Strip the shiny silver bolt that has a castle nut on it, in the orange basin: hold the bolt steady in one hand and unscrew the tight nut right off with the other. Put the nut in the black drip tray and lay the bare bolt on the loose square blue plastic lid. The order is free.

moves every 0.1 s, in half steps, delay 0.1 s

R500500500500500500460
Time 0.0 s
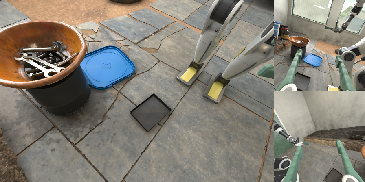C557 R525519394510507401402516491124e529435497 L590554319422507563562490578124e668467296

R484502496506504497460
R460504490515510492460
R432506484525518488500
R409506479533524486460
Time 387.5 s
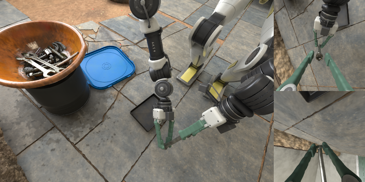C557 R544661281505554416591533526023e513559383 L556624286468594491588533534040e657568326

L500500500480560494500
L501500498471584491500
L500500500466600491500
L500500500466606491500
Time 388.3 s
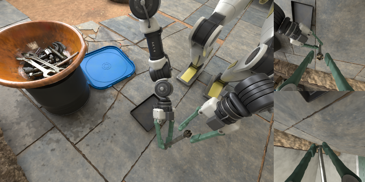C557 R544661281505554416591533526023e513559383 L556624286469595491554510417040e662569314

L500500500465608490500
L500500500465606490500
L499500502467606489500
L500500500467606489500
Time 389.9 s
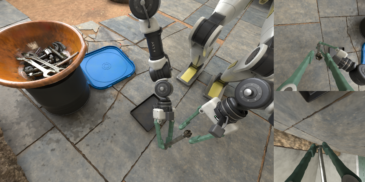C557 R544661281505554416591533526023e513559383 L556624286468594491463496593040e647547257

L500500500472586492500
L500500500482554495500
L500498500494522499500
L499498502500504500500
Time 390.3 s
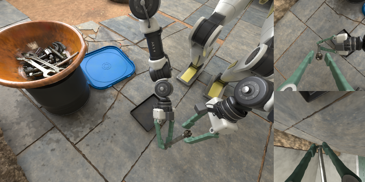C557 R544661281505554416591533526023e513559383 L556625285469595491514514598040e644541251

L500500500
hold
hold
hold
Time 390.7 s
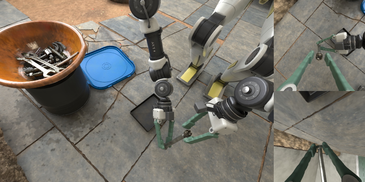C557 R544661281505554416591533526023e513559383 L556624286468595491514514598040e644541251

hold
L500500500500500500460
hold
hold
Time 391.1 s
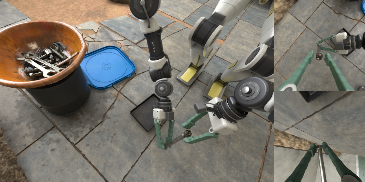C557 R544661281505554416591533526023e513559383 L556624286468595492514514598040e644541251

hold
hold
hold
hold
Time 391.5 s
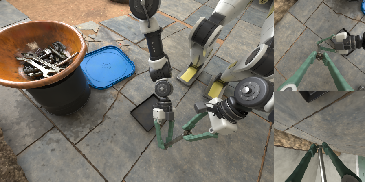C557 R544661281505554416591533526023e513559383 L556624286469595492514514598023e644541251

hold
hold
hold
L500500500504486500500
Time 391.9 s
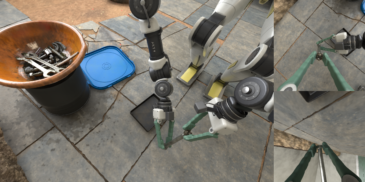C557 R544661281505554416591533526023e513559383 L556624286469595492514513598022e644541251

L499498502516454504500
L499498502526424507500
L502500501532406508500e530546550
L502500501534396509500
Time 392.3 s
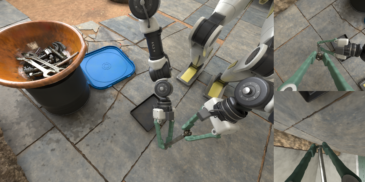C557 R544660281505554416591532526023e513559383 L556624286468595492475500597022e648548258

L502500501535392510500
L500500500535392510500
L500500500536394508500
L499498502536394508500
